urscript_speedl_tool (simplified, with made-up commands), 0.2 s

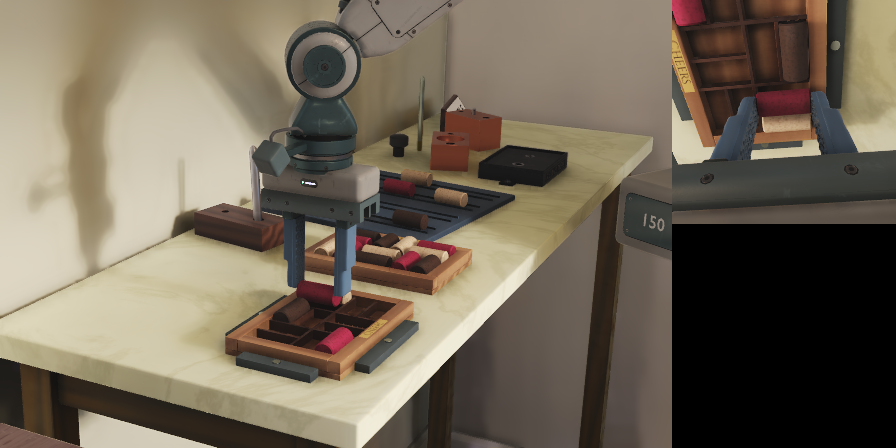R -10 384 1037, 0 100 -1, -89 0 45, 43. Base. Camera 1248, 1 30 95, 100 -2 0

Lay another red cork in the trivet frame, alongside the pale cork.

speedl(in_tool([0.000, 0.002, 0.030, 0.00, 0.00, 0.00]), a=5)
rq_move(170)
set_base([0.000, 0.000, 0.00])
